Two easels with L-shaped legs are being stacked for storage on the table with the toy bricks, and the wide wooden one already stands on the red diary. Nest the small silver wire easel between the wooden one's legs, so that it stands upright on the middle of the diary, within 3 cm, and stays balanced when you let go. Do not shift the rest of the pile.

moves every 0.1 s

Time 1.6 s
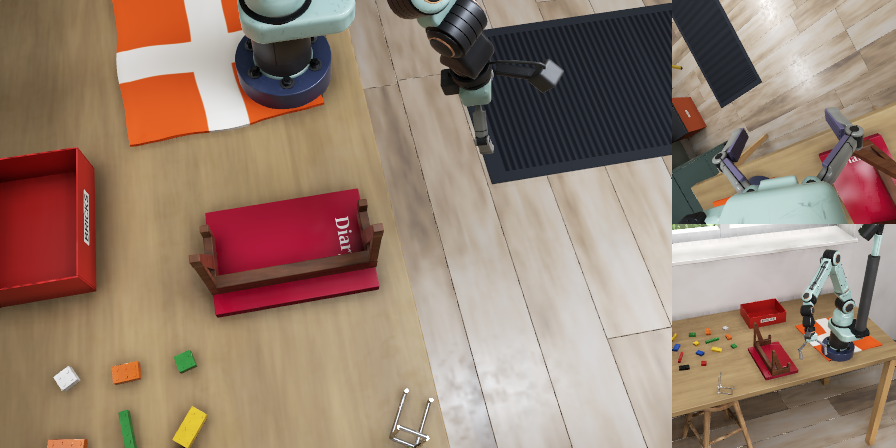C567 R550659357539592511494515401092e487575387

hold
R498501494497501500500
R494503485493502500500
R489506471487504500500
R483509458482505500500
R478511446478506500500
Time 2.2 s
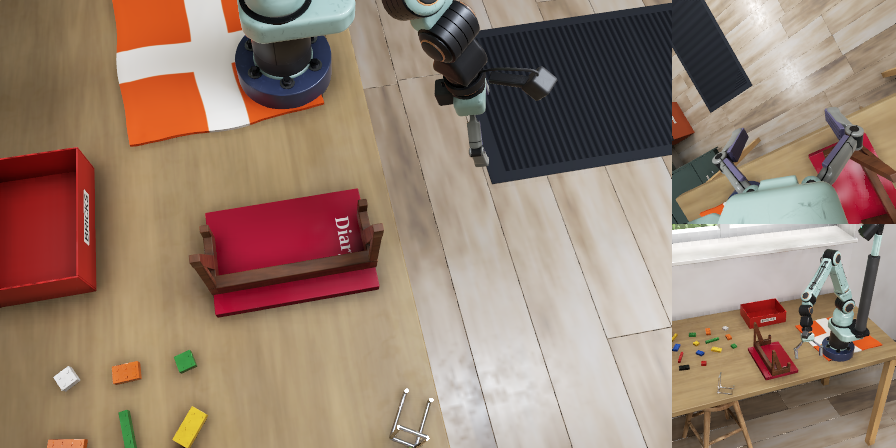C567 R547660351539592501491505401092e487575388

R474512439475507500490
R471512434474507500500
R469511431474508500484
R468511430475507500500
R468511429477507499481
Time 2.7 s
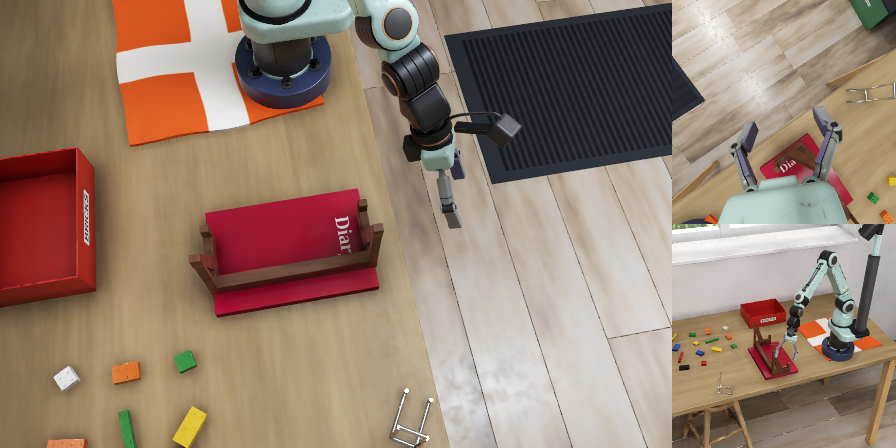C567 R537664327538587469482474405069e486577383

R468511429479506499500
R468511429480506499483
R468512429482506499500
R469513429484505499494
R471516428487504499500
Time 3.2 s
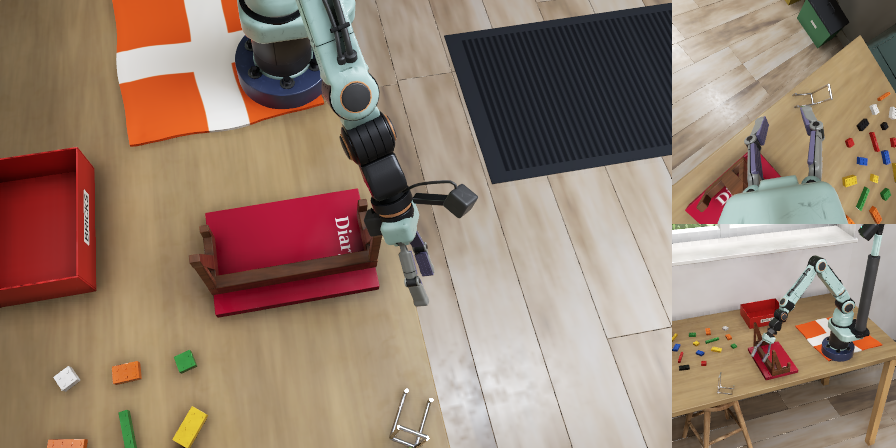C567 R526669300536576446475452416042e484584372

R473518428491503499500
R478521432494503499500
R484522438
R491523449498501499500
R498522460
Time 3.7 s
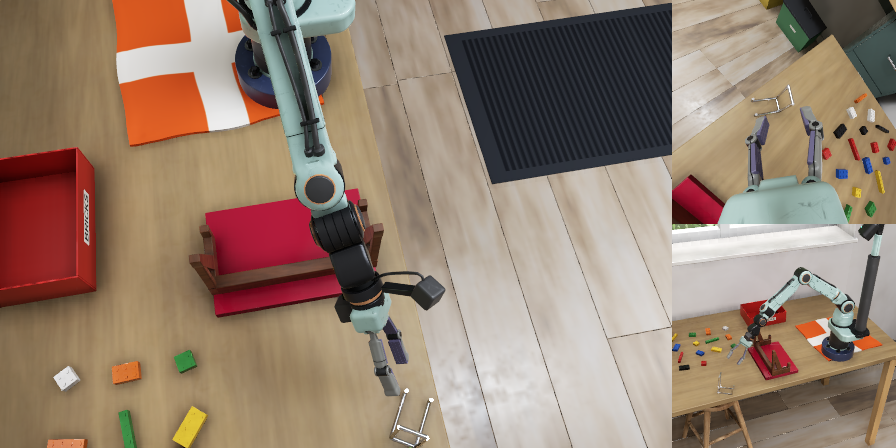C567 R518676275535571438472445421042e482599357

R501518473
R502511485
hold
R501502498
hold
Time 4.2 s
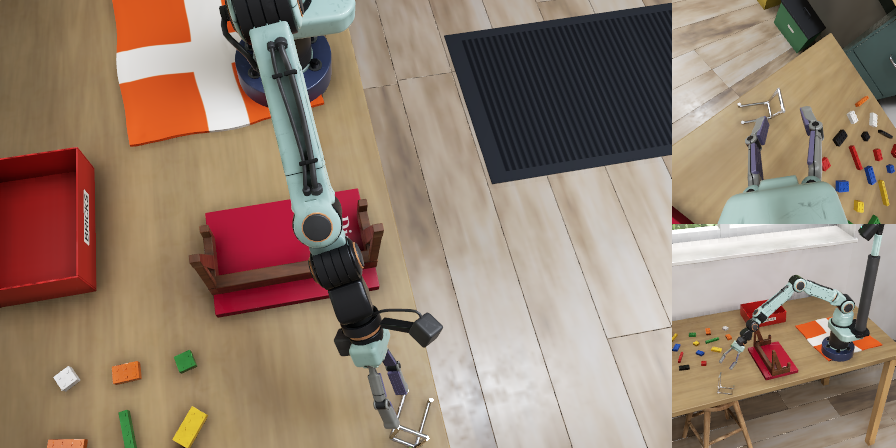C567 R518680269535570438471445422042e483607353

hold
R501501499
R505506495
R510512490
R514519484
R515523481
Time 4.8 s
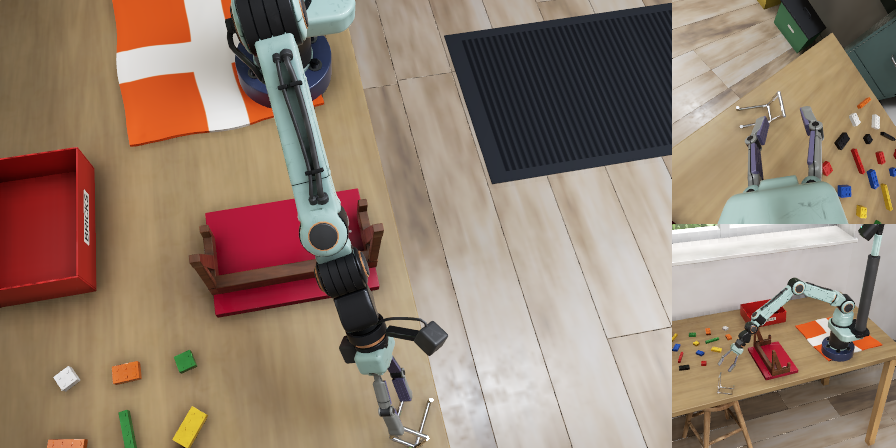C567 R520682267535570438471445422042e484610351

R513521482
R510517485
R506511490
hold
hold
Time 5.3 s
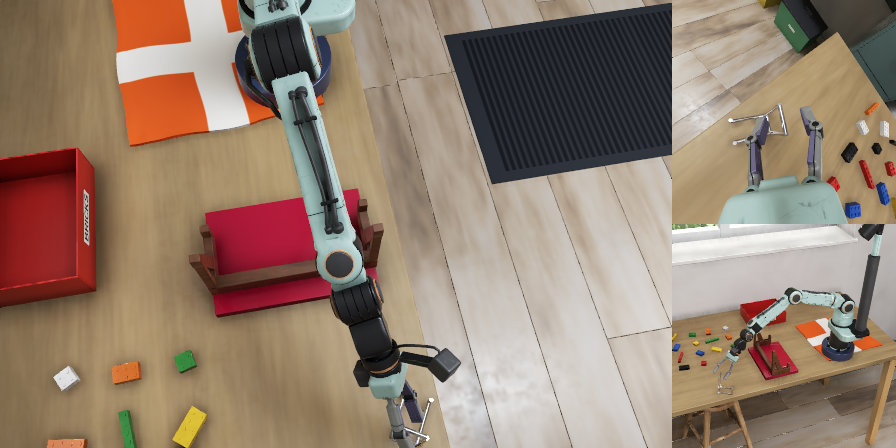C567 R524689261535570438471445421042e487620348

R500500499500500500460
R500500500501500500460
R500500500501500500460
hold
R500500500500500500468
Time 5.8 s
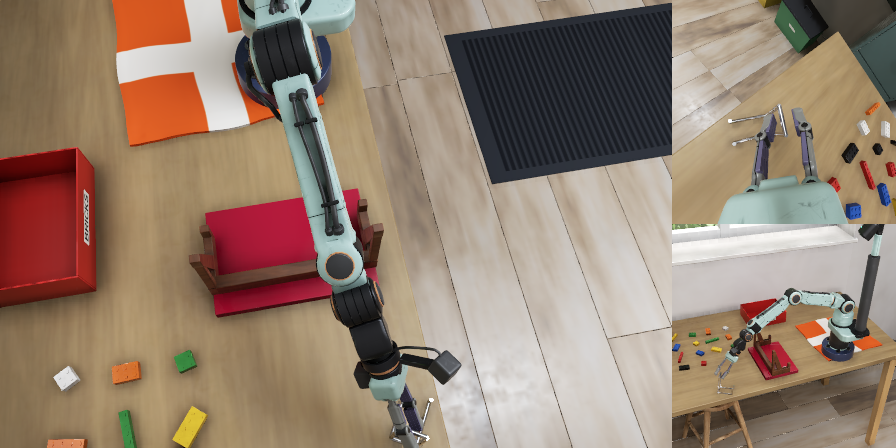C567 R524689261535570438471446421013e487620347

hold
hold
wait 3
R499492501
R498483504
R493471511500499500500
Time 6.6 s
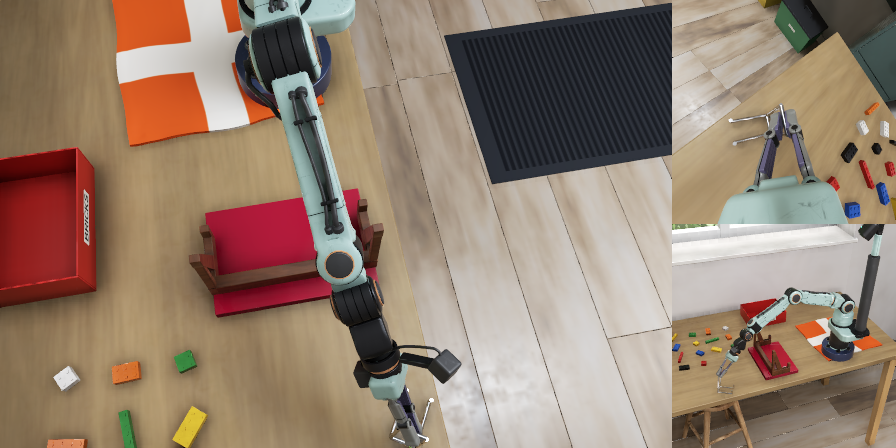C567 R524688261535570438471445421005e487619348

R487463519500497500500
R479461532500494500500
R472462542500491500500
R467466550500489500500
R464469555500487500500e473450535
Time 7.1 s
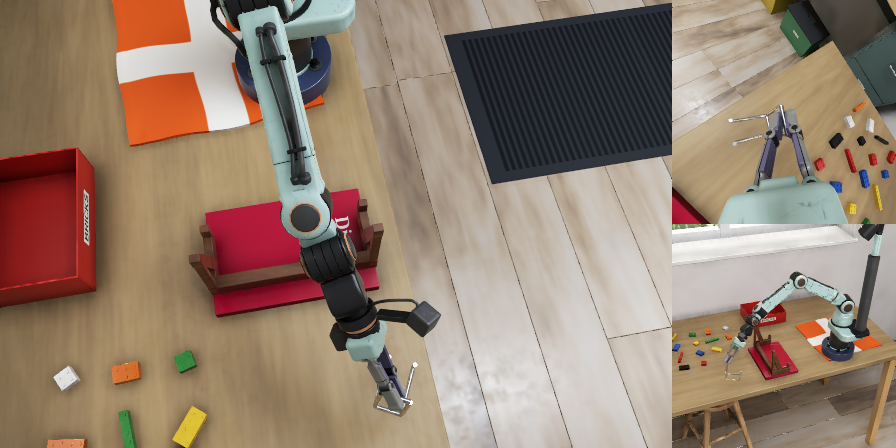C567 R518676270539570440476445420005e479602355

R463473557500486500500
R462475559501485500500
R461478559501484499500
R461480560501483499500
R460484560500483500500
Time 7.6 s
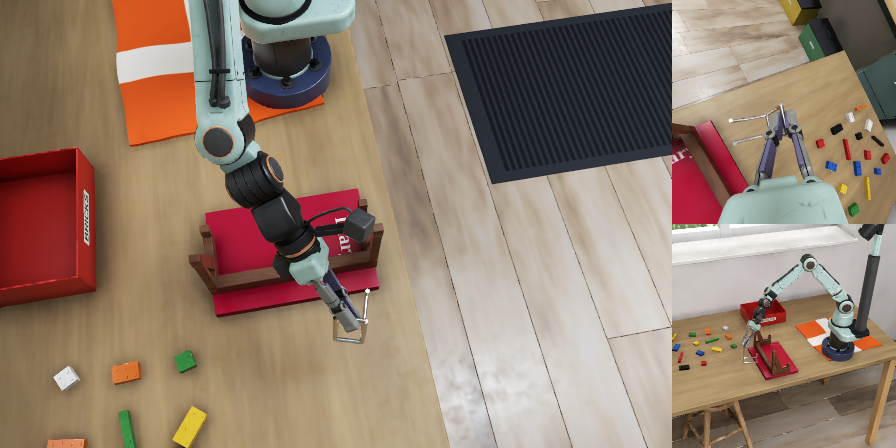C567 R502665293550570450492446416005e470587369

R460487561500483500500
R460493561500484500500
R460499561500485500500
R463512557500486500500
R467525551500487500500
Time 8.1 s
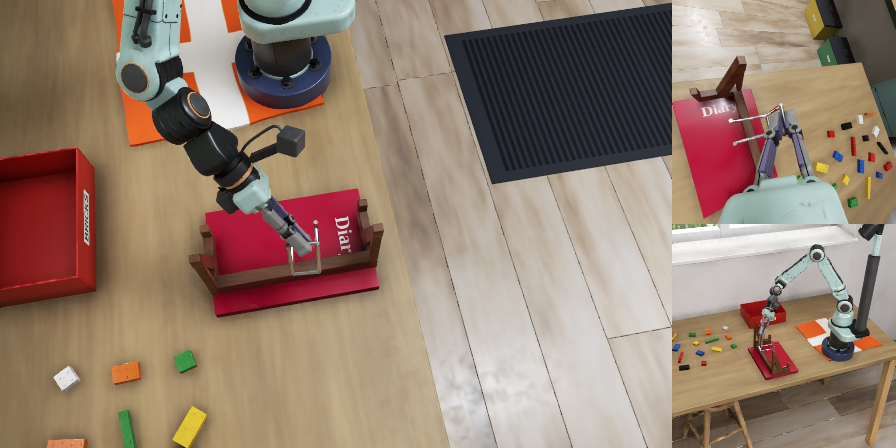C567 R488663316559570460509445417005e462580380

R476538537500490499500
R485544523500493499500
R493542511500496500500
R497535505
R499523502
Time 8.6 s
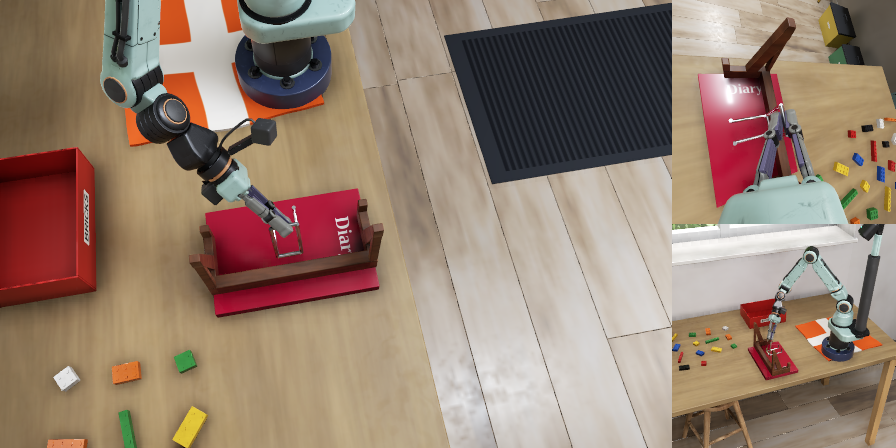C567 R481677325563570466517445418005e455586374

hold
R500505500
hold
hold
hold
R501506501
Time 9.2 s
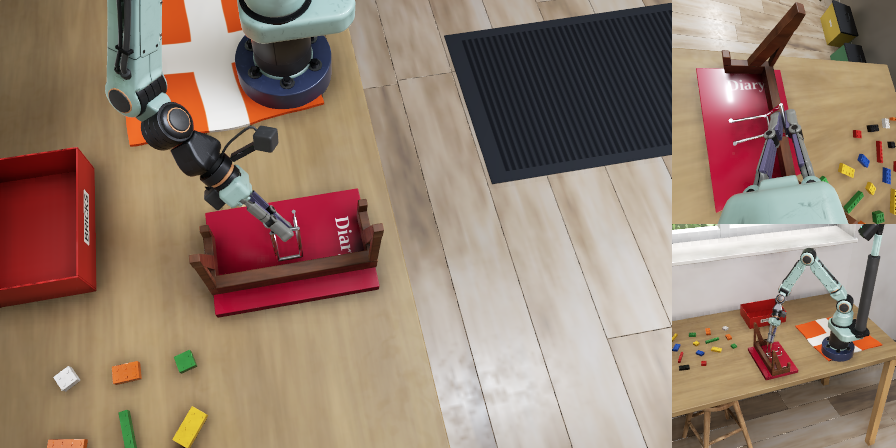C567 R481680325562570466517445418005e454588372

R502511501
R502514502
R501513501
hold
hold
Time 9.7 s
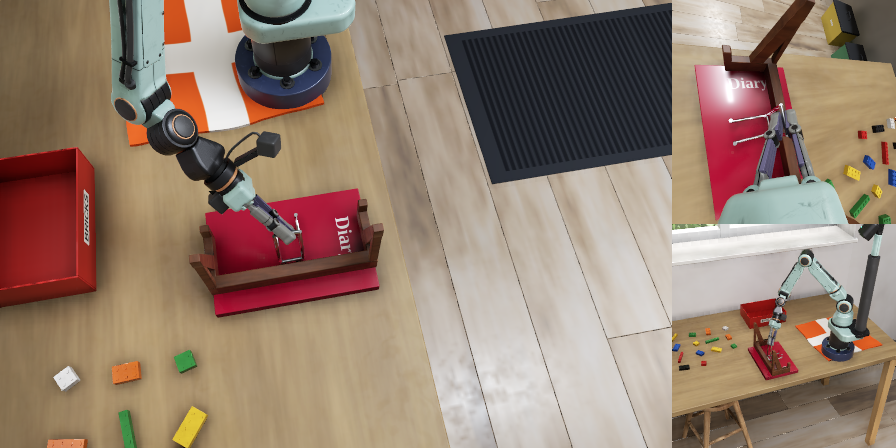C567 R482685326563570466517445418005e453591369

hold
hold
R500501500500500500536
hold
hold
R500500500
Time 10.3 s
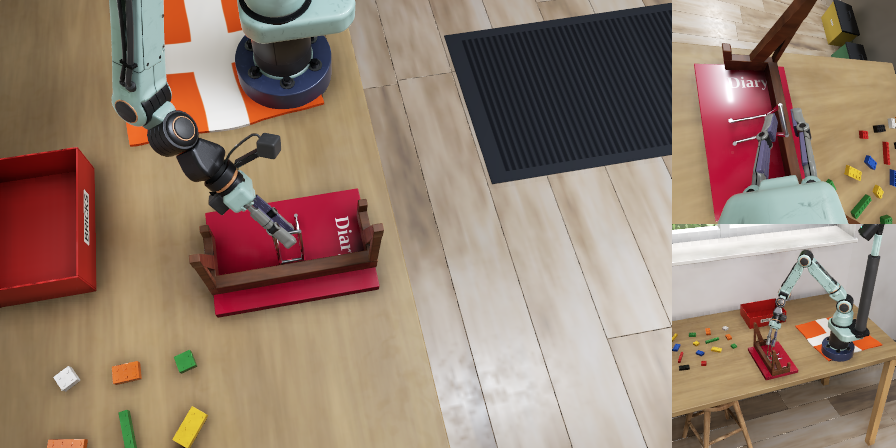C567 R482685326563570466517445418029e453591369

hold
hold
R499499501
R496493503
R491484505500500500526
R484469508501500500500
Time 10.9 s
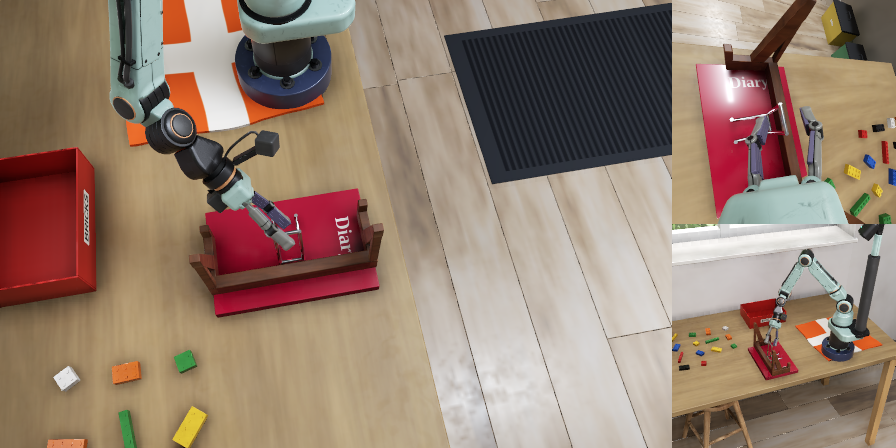C567 R481684326563570466517445418042e453590370

R479455511501500501540
R479445512502500503540
R481440511502500504540
R486445508502500504524
R490453506
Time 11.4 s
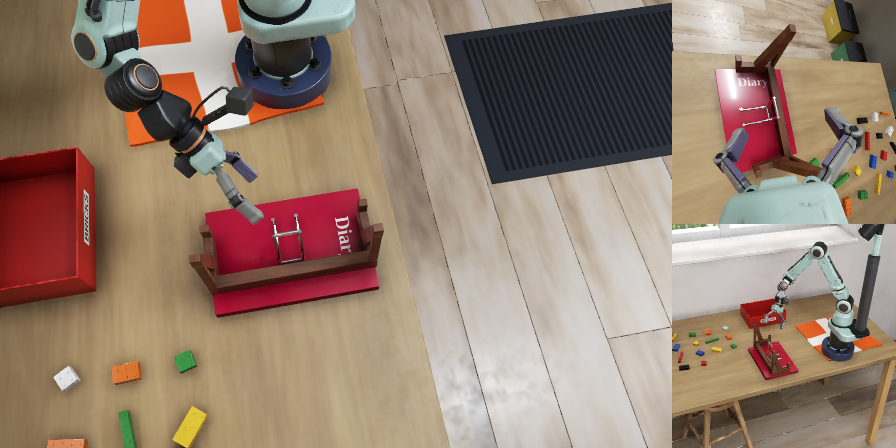C567 R474665330560573467519447417092e457579384

R494469503
R497482502
hold
hold
hold
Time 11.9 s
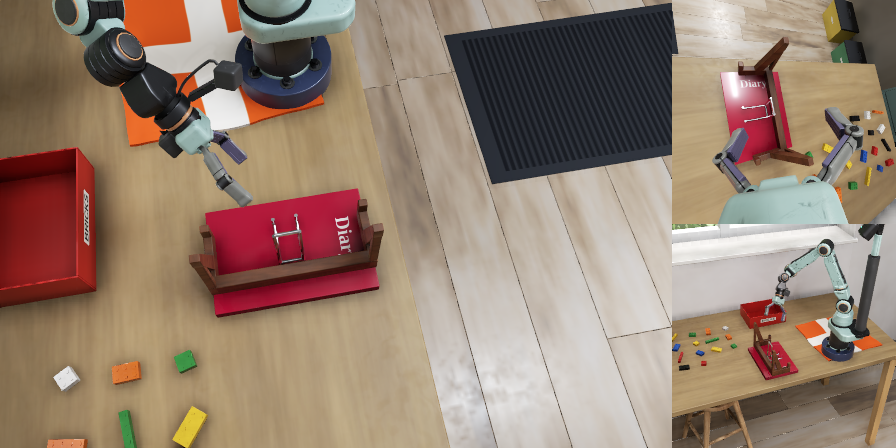C567 R472657331559574468519448417092e459576390

hold
hold
hold
hold
hold
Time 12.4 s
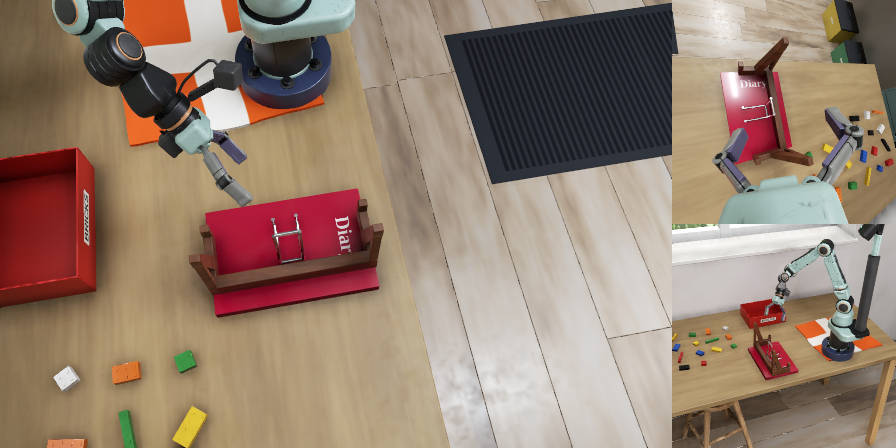C567 R472657331559574468519448417092e459576390

hold
hold
